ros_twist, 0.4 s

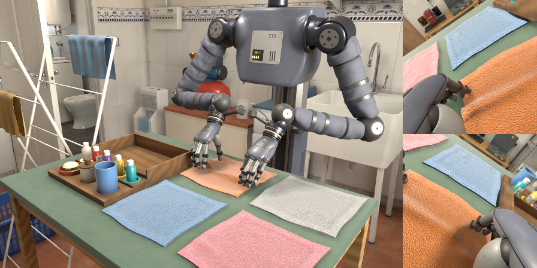R 352 -63 30, 3 14 -99, 100 -1 3, 86, tips 15 -4 124, 21 95 127, 4 98 125, -12 99 122, -28 99 105. L 364 109 30, 2 -14 -99, -100 1 -3, 88, tips 15 5 124, 21 -97 127, 4 -98 125, -13 -99 122, -27 -96 106. Base. Camera 1237 634 507, -73 -61 -32, -64 77 -1

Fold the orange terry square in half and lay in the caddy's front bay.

right_twist: {linear: {x: -0.002, y: -0.001, z: -0.016}, angular: {x: 0.00, y: 0.00, z: 0.00}}
right_gripper: {position: 0.087}
right_thumb: {thumb_x: 0.000, thumb_y: 0.000, thumb_z: 0.000}
right_index: {index_x: 0.000, index_y: 0.000, index_z: 0.000}
right_middle: {middle_x: 0.000, middle_y: 0.000, middle_z: 0.000}
right_ring: {ring_x: 0.000, ring_y: 0.000, ring_z: 0.000}
right_little: {little_x: 0.000, little_y: 0.000, little_z: 0.000}
left_twist: {linear: {x: -0.002, y: -0.001, z: -0.016}, angular: {x: 0.00, y: 0.00, z: 0.00}}
left_gripper: {position: 0.088}
left_thumb: {thumb_x: 0.000, thumb_y: 0.000, thumb_z: 0.000}
left_index: {index_x: 0.000, index_y: 0.000, index_z: 0.000}
left_middle: {middle_x: 0.000, middle_y: 0.000, middle_z: 0.000}
left_ring: {ring_x: 0.000, ring_y: 0.000, ring_z: 0.000}
left_little: {little_x: 0.000, little_y: 0.000, little_z: 0.000}
cmd_vel: {linear: {x: 0.000, y: 0.000}, angular: {z: 0.000}}
